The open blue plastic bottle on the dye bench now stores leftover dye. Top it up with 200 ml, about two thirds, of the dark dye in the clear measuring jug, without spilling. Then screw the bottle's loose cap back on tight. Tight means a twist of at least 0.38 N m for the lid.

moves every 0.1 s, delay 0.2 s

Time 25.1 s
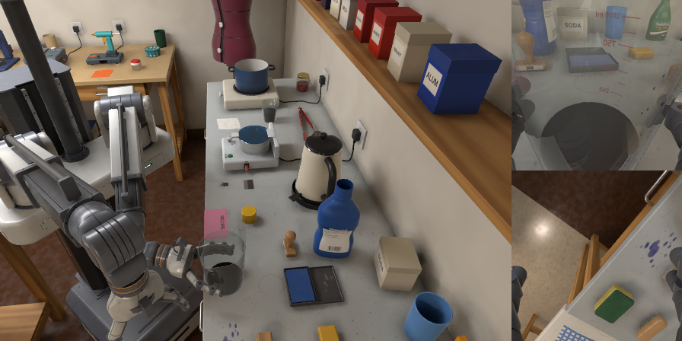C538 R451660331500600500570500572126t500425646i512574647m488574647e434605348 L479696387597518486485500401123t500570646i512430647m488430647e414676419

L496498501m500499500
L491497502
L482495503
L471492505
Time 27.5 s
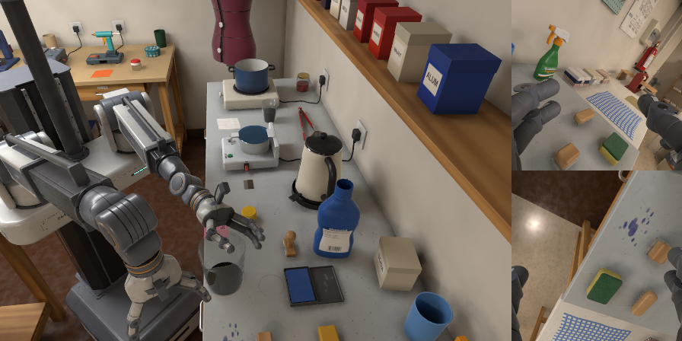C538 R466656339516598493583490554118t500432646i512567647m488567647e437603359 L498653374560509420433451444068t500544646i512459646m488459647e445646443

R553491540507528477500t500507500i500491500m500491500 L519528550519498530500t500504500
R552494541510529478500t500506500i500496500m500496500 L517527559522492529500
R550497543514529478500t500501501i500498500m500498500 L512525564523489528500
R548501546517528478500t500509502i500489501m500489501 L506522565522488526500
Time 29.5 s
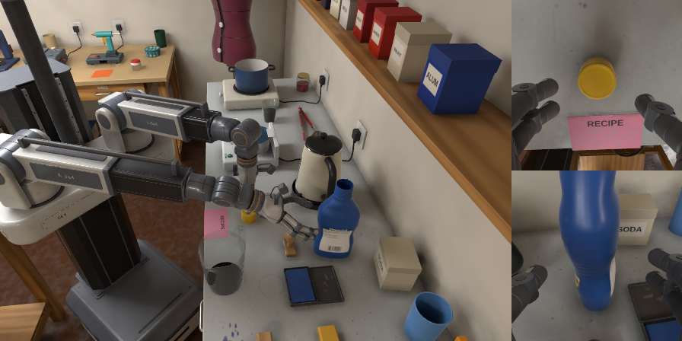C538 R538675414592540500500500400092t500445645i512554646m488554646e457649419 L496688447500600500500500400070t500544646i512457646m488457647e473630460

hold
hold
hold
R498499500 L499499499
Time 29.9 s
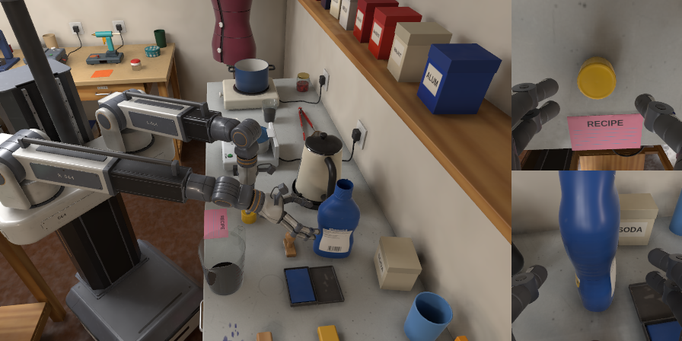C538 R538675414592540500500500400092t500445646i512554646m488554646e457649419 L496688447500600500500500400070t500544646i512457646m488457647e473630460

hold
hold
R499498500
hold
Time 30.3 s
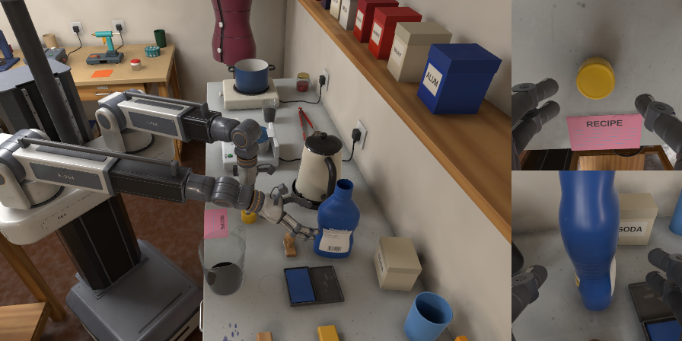C538 R538675414592540500500500400092t500445645i512554646m488554646e457649419 L496688447500600500500500400070t500544646i512457646m488457647e473630460

hold
R501500500 L499501500
R505501500 L499505500
R514506501 L499514500
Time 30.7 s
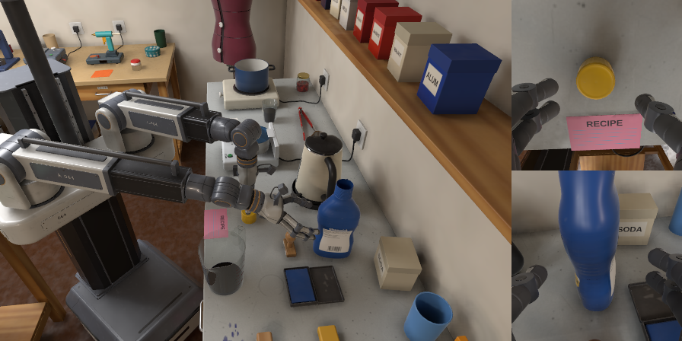C538 R538675414592540500500500400092t500445646i512554646m488554646e457649419 L496689447500600500500500400070t500544646i512457646m488457647e473631460

R524510501t500505500i500496500m500496500 L499523500t500497500i500503500m500503500
R530513501499500501500t500506500i500495500m500495500 L499527500t500495500i500505500m500505500
R530512501i500495500m500495500 L499525501i500505500
R525510501i500495500m500495500 L499519501t500495500i500505500m500505500
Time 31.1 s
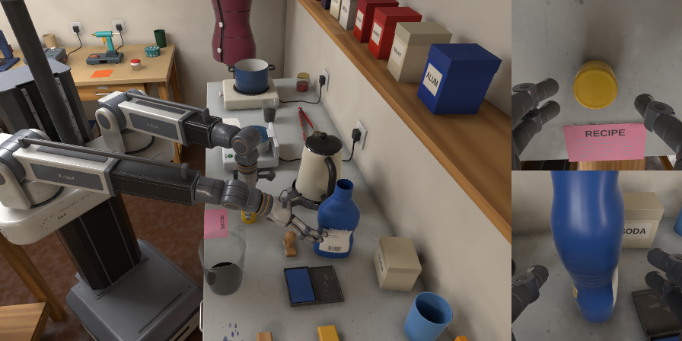C538 R549680414591541500500499400084t500449645i512551646m488551646e466652418 L496699447500600500500500400064t500541646i512460646m488460647e473637460

R520508500i500495500m500495500 L499512500t500495500i500505500m500505500
R513505500t500501500i500495500m500495500 L499505500t500495500i500505500m500505500
R507502500t500502500i500495500m500495500 L499501500t500495500i500505500m500505500
Rt500503500i500495500m500495500 Lt500495500i500505500m500505500
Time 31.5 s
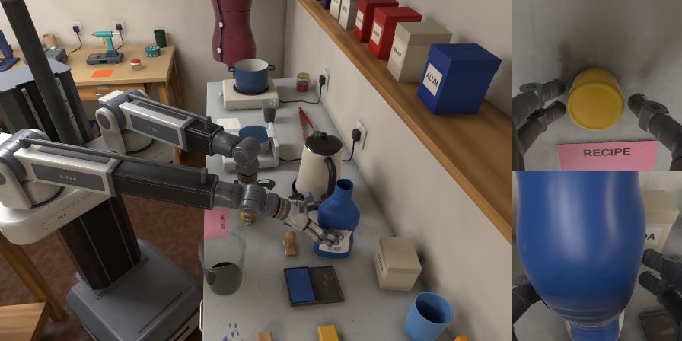C538 R557684414591541500500499400077t500451645i512545646m488545646e476655418 L496704447500600500500500400053t500536646i512466647m488466647e473642460

Rt500504500i500495500m500495500 Lt500495500i500505500m500505500
Rt500504500i500495500m500495500 Lt500495500i500505500m500506500
Rt500504500i500495500m500495500 Lt500498500i500501500m500506500
Rt500505500i500495500m500495500 Lt500496499i500502499m500503499
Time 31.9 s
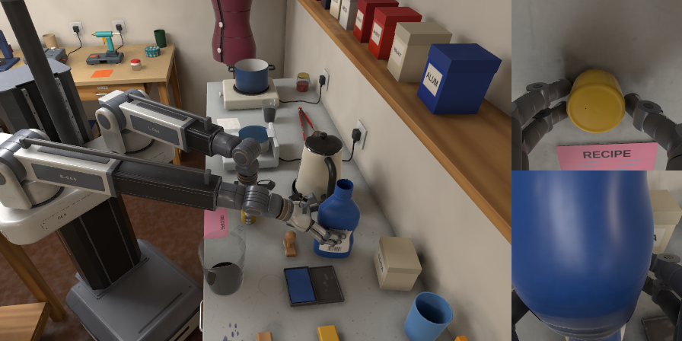C538 R557684414591541500500499400067t500455645i512540646m488540646e476656418 L496704447500600500500500400044t500532646i512470647m488471647e473642460

Rt500505500i500495500m500495500 Lt500487497i500509498m500509498
Rt500505500i500495500m500495500 Lt500478493i500516496m500515495
Rt500505500i500495500m500495500 Lt500475491i500519495m500519494
Rt500499500i500501500m500495500 Lt500475491i500520495m500520494
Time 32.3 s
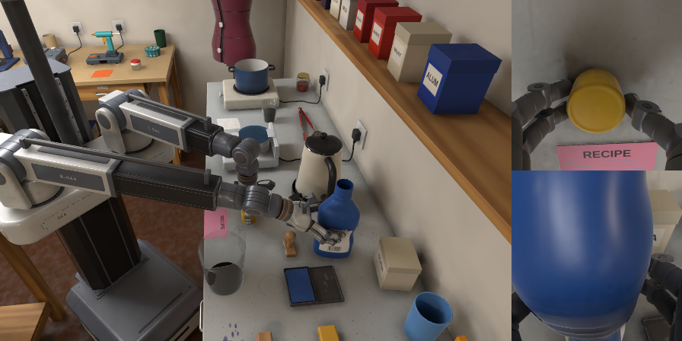C538 R557684414591541500500499400058t500460646i512536646m488535646e476656418 L496704447500600500500500400042t500530645i512471646m488472647e473642460

Rt500501500i500499500m500499500
Rt500509499i500493499m500494499 Lt500476492
Rt500520496i500486497m500488497
Rt500526494i500481496m500482496
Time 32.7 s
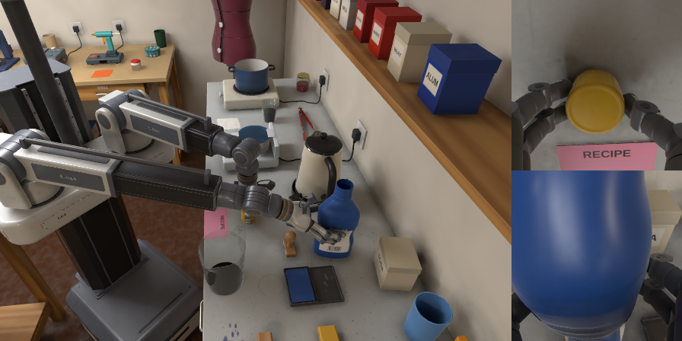C538 R557684414591541500500499400057t500460646i512535647m488533647e476656418 L496704447500600500500500400041t500529645i512471646m488472647e473642460

Ri500481496m500482496
Rt500525494i500480496m500481496
L499497500
L499495500
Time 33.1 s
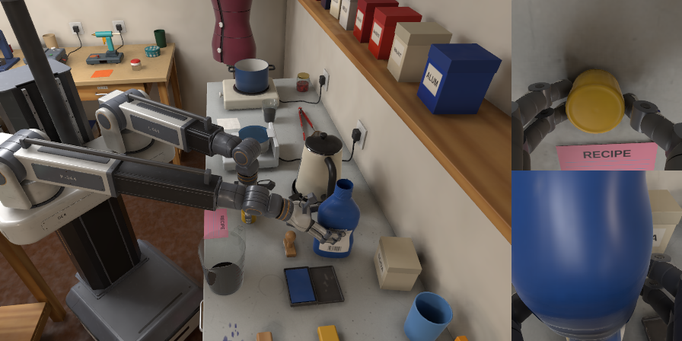C538 R557684415591541500500499400053t500463645i512533646m488531646e476656418 L496704447500600500500500400041t500529645i512471646m488472647e473642460

L499488501500499500500
L500480501499496501500
L501470502498488502500
L503462504497479503500
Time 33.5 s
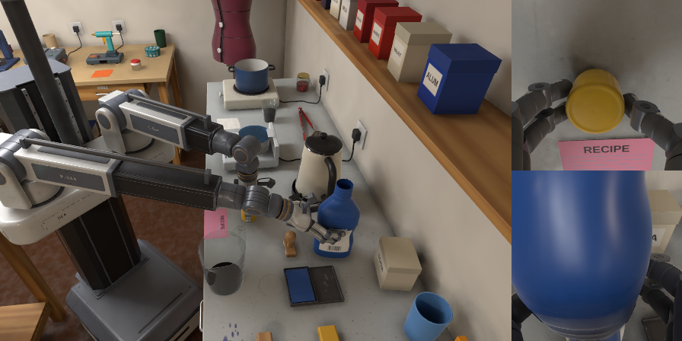C538 R557684414591541500500499400053t500462645i512533646m488531646e476656418 L496699447500600499502499400041t500529645i512471646m488472647e474639460

L507454505497473504500
R499497500 L511447504496472505500
R499494500 L514442500497477504500
R498490501 L515439496498483503500
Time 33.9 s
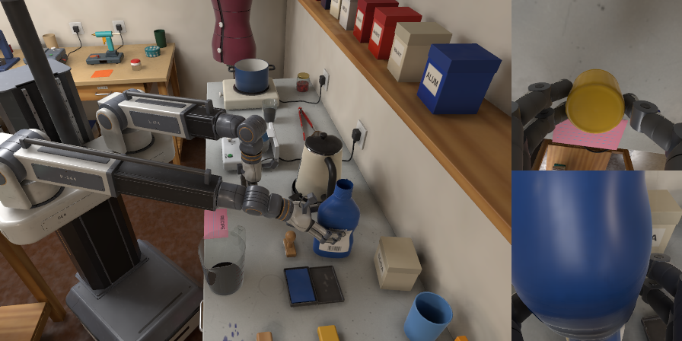C538 R557684414591541500500499400053t500462645i512533646m488531646e476656418 L499682448496600494535496407041t500529645i512471646m488472647e479625464

R494486505 L516438491499488501500
R490484511 L515437488499490499500
R483486517 L515438486499491497500
R479490522 L517440484498492495500
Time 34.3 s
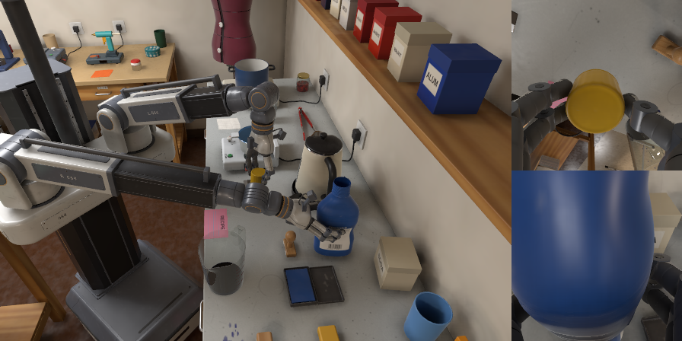C538 R555680417591542500500499400053t500463645i512533646m488531647e475653420 L507653445496599490555494417041t500529645i512471646m488472647e486604462

R477494525 L522443484498491494500
R476496525 L526447485499490493500
R476497525 L532457487500489492500
R475497525 L535468490501488492500
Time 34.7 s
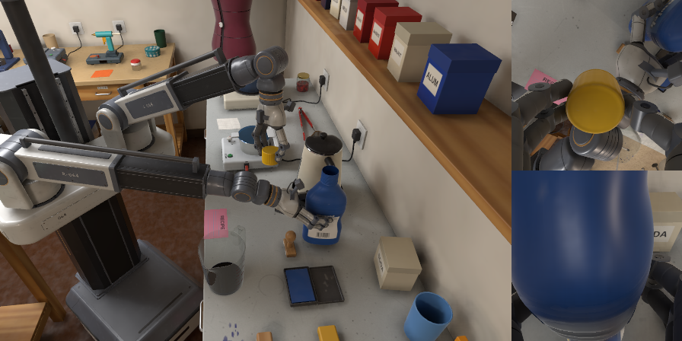C538 R546679427591541500500499400053t500463645i512533646m488531647e466652428 L517631438506599488565487425041t500529645i512471646m488472647e492584456

R475497525 L530482495502490494500
R475497524 L521494497502493495500
R478499521501499499500 L510503499
R482501516 L502506500
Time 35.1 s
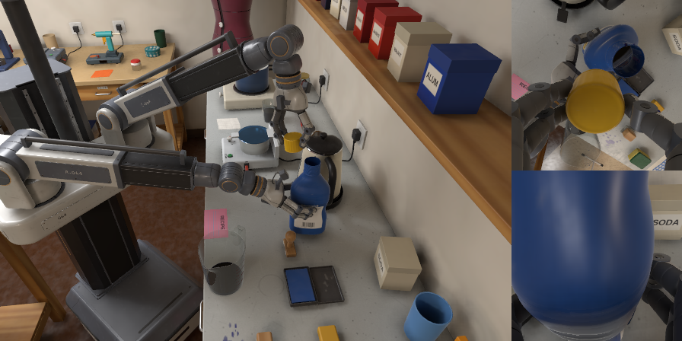C538 R537680436591541499500499400053t500463645i512534646m488531647e456652437 L528625436514599492573484433041t500529645i512471646m488472647e499577452

R489505510500500500500 L499509501
R494506506 L498510500
R497506502 L498510500
R498504500 L498508500
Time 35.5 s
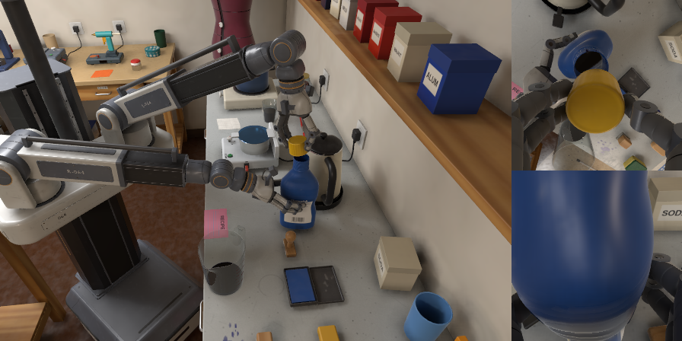C538 R533682440591541500500500400053t500463645i512533646m488531647e452654441 L529629436515599492573483434041t500529645i512471646m488472647e499580451

L498505500
R497500500
hold
hold
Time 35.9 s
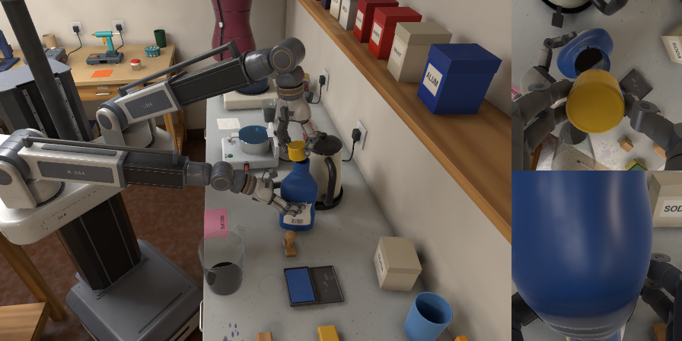C538 R533684441591541500500500400053t500463645i512533646m488531647e452656441 L529632436515598492573483434041t500529645i512471646m488472647e499583452

hold
hold
L499500502
L501502505500499500500t500468487i500526491m500526491
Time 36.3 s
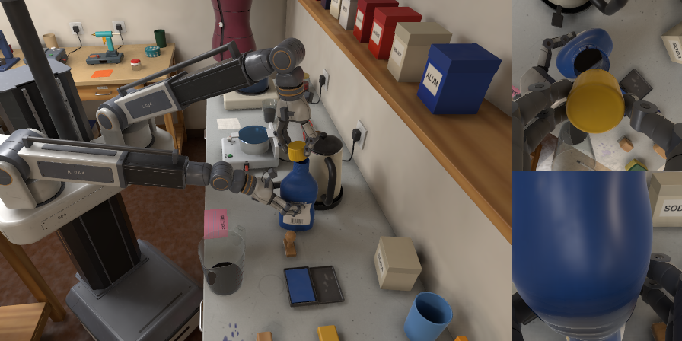C538 R532684441591541500500500400053t500463645i512533646m488531647e452656441 L529632436515598492573483434041t500529645i512471646m488472647e499583451

L504506510t500466485i500528490m500528490
L506509513
L504509510
L501508504
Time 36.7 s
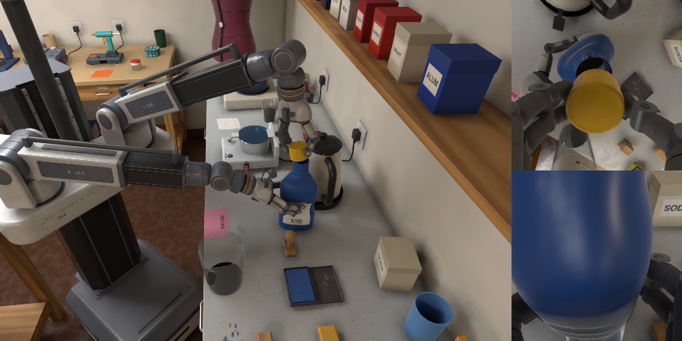C538 R532684441591541500500500400053t500463645i512533646m488531647e452656441 L531635440515599492574483434040t500529645i512471646m488472646e501585454

R499499499 L501506500
L502504499
L502502498501499501500
L502500498501499502500
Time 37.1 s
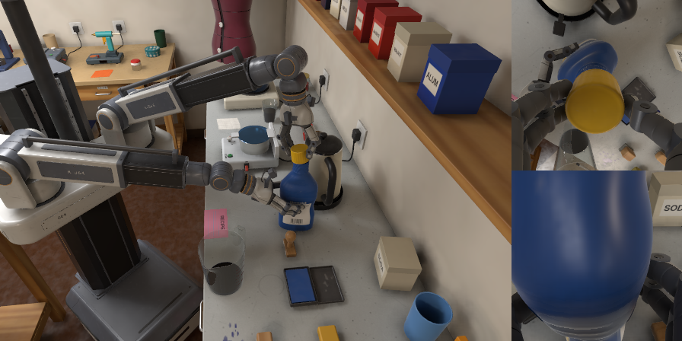C538 R532684441591541500500500400053t500463645i512533646m488531647e452656441 L532638441515599492573483434040t500529645i512471646m488472646e502588455

L503500498503500505500
L503500498504500508500
L502501498504500509500
L500502499503500507500
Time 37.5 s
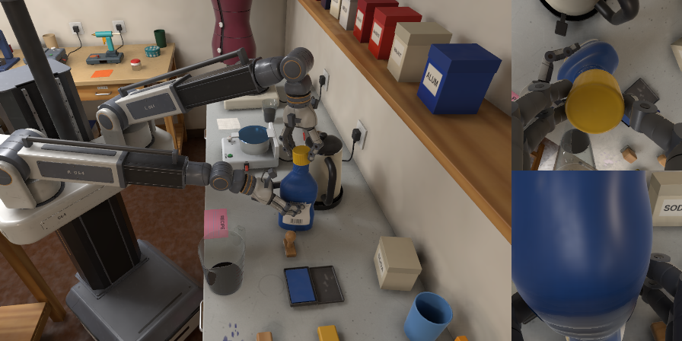C538 R532684440591541500500500400052t500463645i512533646m488531647e452656440 L534639440509600496575491434040t500528645i512471646m488472646e507588452

L499502501502500505500
L499501500502500503500
L499500500
hold
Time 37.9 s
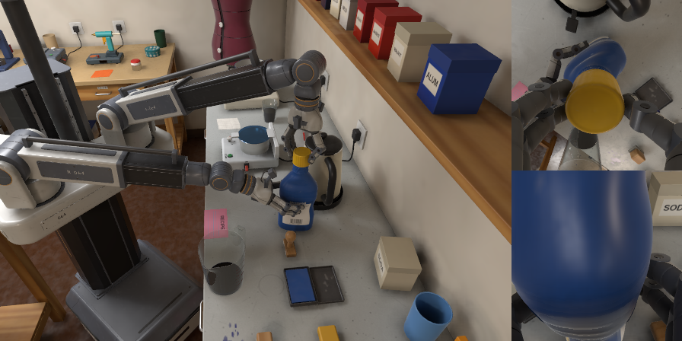C538 R532684440591541500500500400052t500463645i512533646m488531647e451656440 L534640440500600500575499434040t500528645i512471646m488472646e512589450

hold
hold
L499500500
L499503500
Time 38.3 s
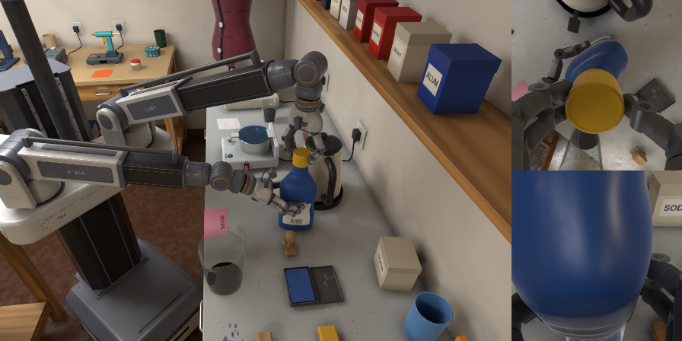C538 R532684440591541500500500400052t500463645i512533646m488531647e452656440 L534640440500600500575500434040t500528645i512471646m488472646e512589450

L499508500
L499511500500501500500
L498510500500503500500
L498507500500509500500
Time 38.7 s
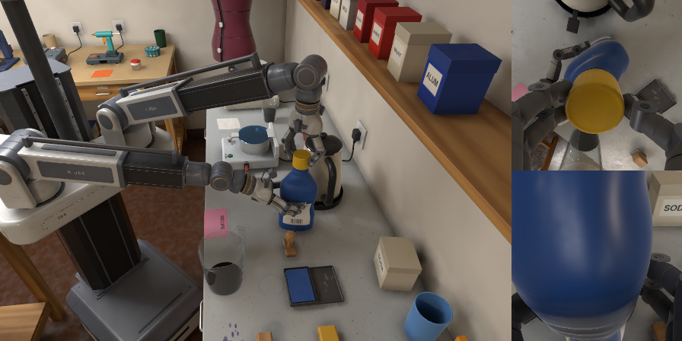C538 R532684440591541500500500400052t500463645i512533646m488531647e452656440 L534644440500600500575500433040t500528645i512471646m488472646e512592450

L498504500500524500500
L498501500500540500500
L498501500500551500500
L498502500500555500500
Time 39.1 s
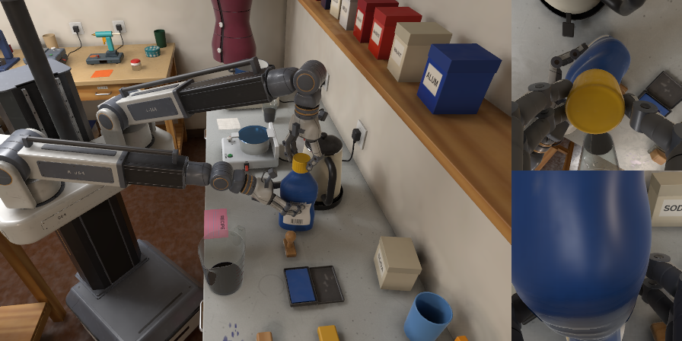C538 R532684440591541500500499400053t500463645i512533646m488531647e452656440 L533645440500600500551500414040t500529645i512471646m488472646e512593450

L497502501499557500500
L497502501499557500500
L498502502500557500500
L498502502500557500500
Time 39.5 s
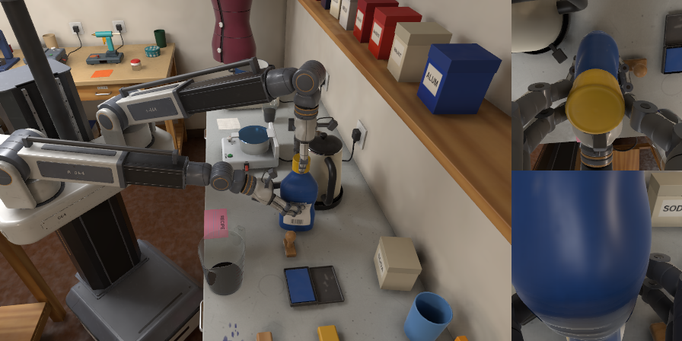C538 R533684440591541500500499400052t500463645i512533646m488531647e452656440 L533645440500600500466500406040t500529645i512471646m488472646e511593451

L498502502500558500500
L498502502500558500500
L499502501500557500500
L499502502500557501500
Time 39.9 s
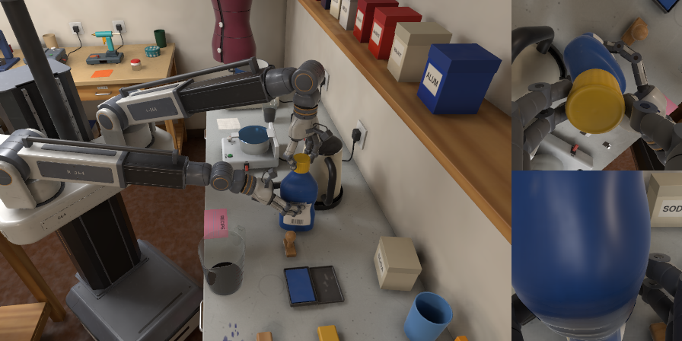C538 R532684440591541500500499400052t500463645i512533646m488531647e452656440 L533646440501600500413501451040t500529645i512471646m488472646e511593451

L499502502500557501500
L499502502500557500500
Rm500481495 L499502502500557500500
L500502502501557501500
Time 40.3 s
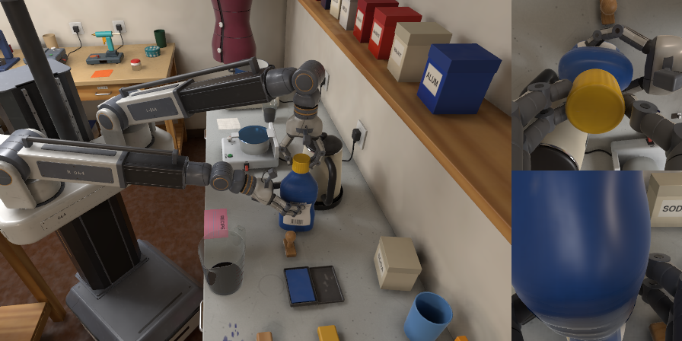C538 R532684440591541499500499400052t500463645i512533646m488531647e452656440 L533646441501600499407501537040t500528645i512471646m488472646e511594451

L500502502501557501500
L500502501500558500500
L500502501500558500500
L500502501501557500500
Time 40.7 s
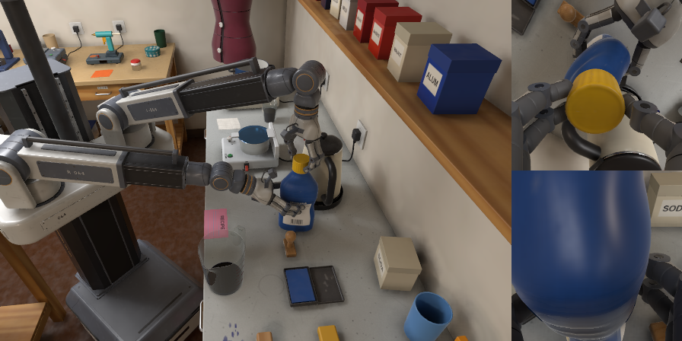C538 R532684440591541500500499400052t500463645i512533646m488531646e452656440 L533646441501600499463501593040t500529645i512471646m488472646e511594451

L501502501501556500500
L501502500501554500500
L501502501501547500500
L500502500501539500500
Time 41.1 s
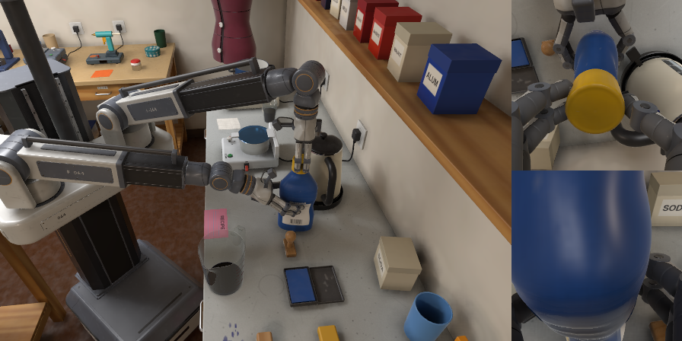C538 R532684440591541500500499400052t500463645i512533646m488531646e451656441 L534646441501600499529500596040t500529645i512471646m488472646e512594451

L500502500500532500500
L501502500500528500500
L501502500501521500500
R500499501 L500502500501515500500
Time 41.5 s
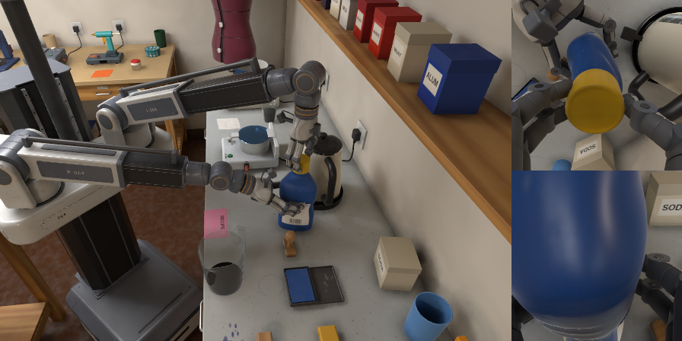C538 R532684440591541499499500400052t500462646i512532646m488530646e451656441 L534646441500600499569500572040t500528645i512471646m488472646e512594451

hold
hold
hold
Lt500478493i500519495m500519495
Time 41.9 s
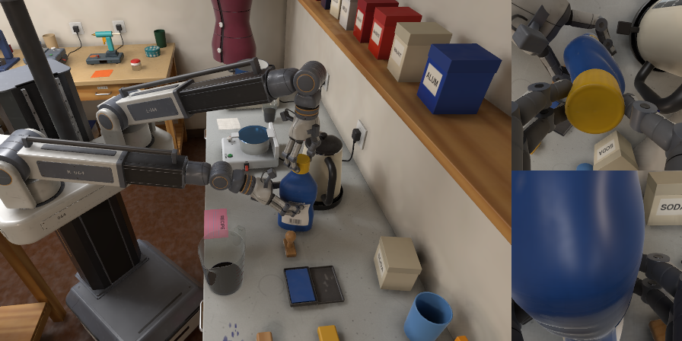C538 R532684440591541498498500400052t500461646i512532646m488530646e451656441 L534646440500600499577500564040t500528645i512471646m488472646e512594451

Lt500495499i500505499m500505499
Lt500501500i500499500m500499500
L500501500t500502500i500498500m500498500
Lt500503500i500497500m500496500
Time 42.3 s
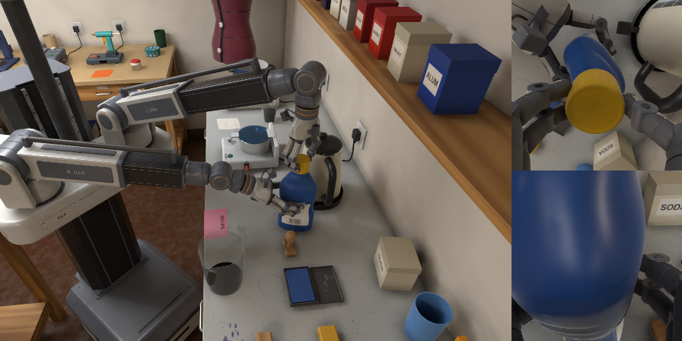C538 R532684440591541498499499400052t500462646i512532646m488530646e451656441 L534646440500600500577500564042t500530645i512469646m488472646e512594451

Lt500505500i500496500m500494500
Lt500514500i500486500m500484500
Li500489500m500487500
Li500492500m500492500
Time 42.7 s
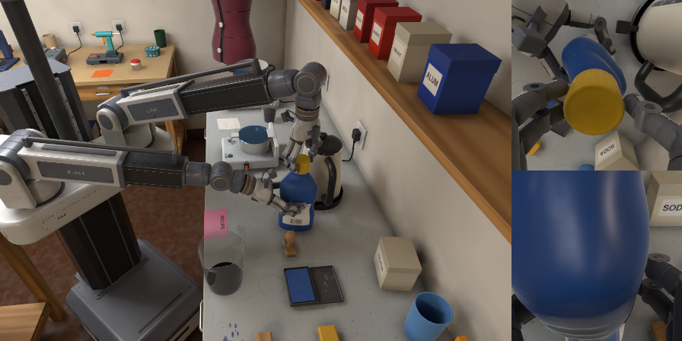C538 R532684440591541500500499400052t500462645i512533646m488531646e452656441 L534647440500600500578500563062t500539645i512461646m488461647e512594451

Lt500503500
hold
L499498500
L499497500
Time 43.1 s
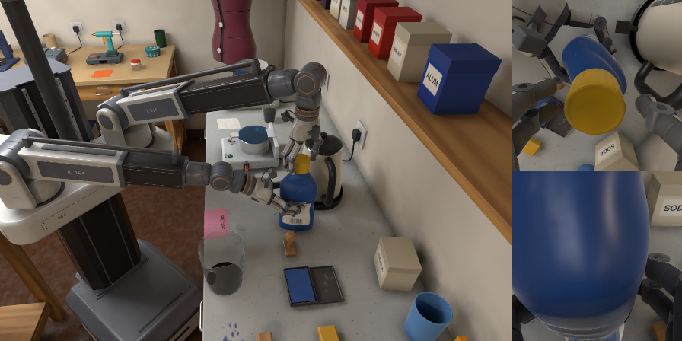C538 R532684441591541500500500400052t500462645i512533646m488531646e452656441 L534647440500600500578500563071t500545645i512456646m488456646e512594451

hold
L499495500
L499491500
R499498499 L499484500499500499500
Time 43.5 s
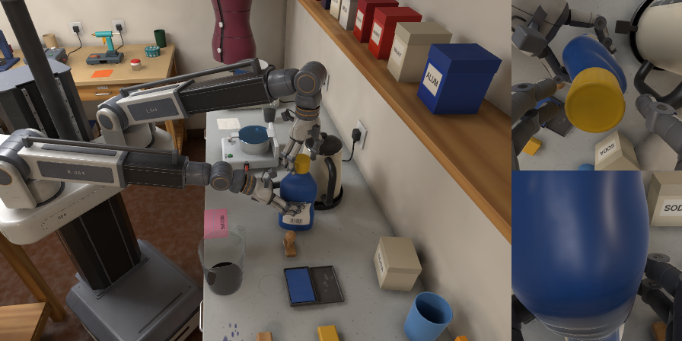C538 R532684441591541500500500400052t500462645i512533646m488530646e452656441 L534645441500600500578500563072t500545645i512456646m488456646e512594451

R499496499 L498475500498500497500
R499493499 L498469501497500494500
R501487498 L497466501496500491500
R504483495 L497469501496500491500
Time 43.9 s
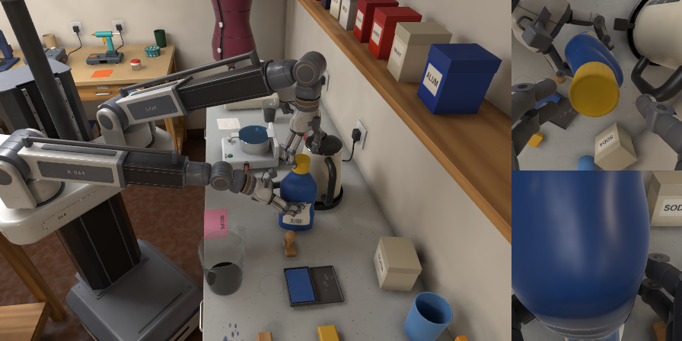C538 R532684440591541500500500400052t500462645i512533646m488531646e452655440 L534637440504600497578498563072t500545645i512456646m488456646e510586452

R510484489 L497478501497500493500
R515490483 L498489500
R520495478
R522496476 L498497500500500499500
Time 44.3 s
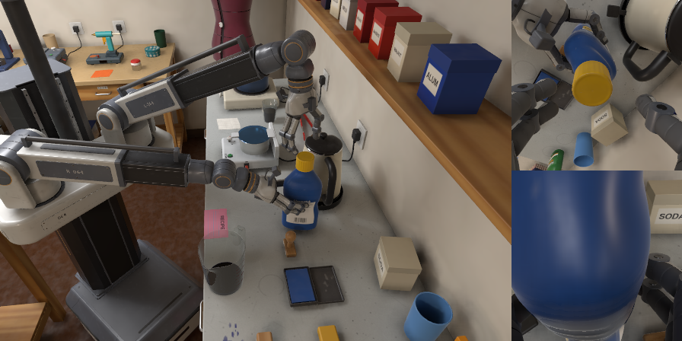C538 R538680435591541500500500400052t500462645i512533646m488531646e456652437 L534629441514599493578493563072t500545645i512456646m488456646e505580454

R522496475
R521495475
R521496474
R520496475
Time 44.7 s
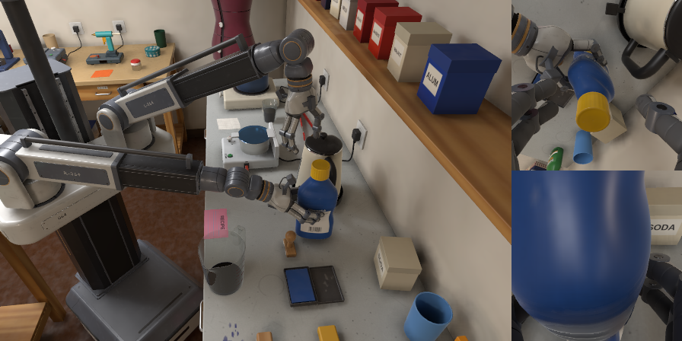C538 R547680426591541500500500400052t500462645i512533646m488531646e466652428 L534628441515599493577493563072t500545645i512456646m488456646e504579454

R519497476
R516499480
R510503486
R503507493
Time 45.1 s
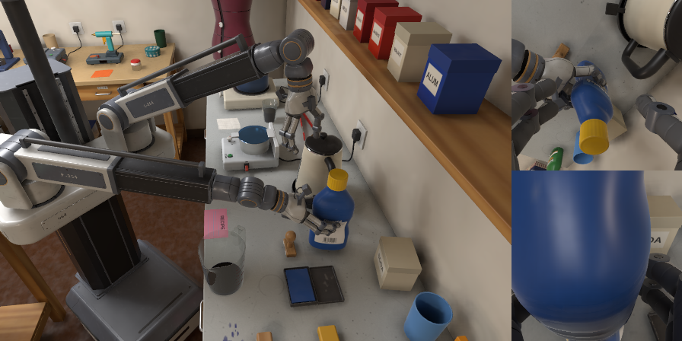C538 R555680416591541500500500400052t500462645i512533646m488531646e475652420 L534628441515599493577493563072t500545645i512456646m488456646e504579454

R499507497
R498504499
R498501500
hold
